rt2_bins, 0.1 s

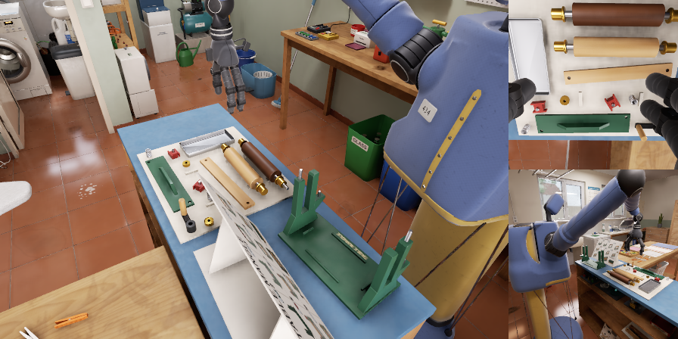R 667 -318 1157, -2 0 -100, -20 98 1, 110, tips 0 -70 177, 15 62 178, -15 62 178. Base. Camera 831 580 1595, -21 -75 -62, -96 27 0

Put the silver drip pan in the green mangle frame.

0 135 116 115 127 129 129 99 128 131 128 128 124 128 128 124 128 128 128 128
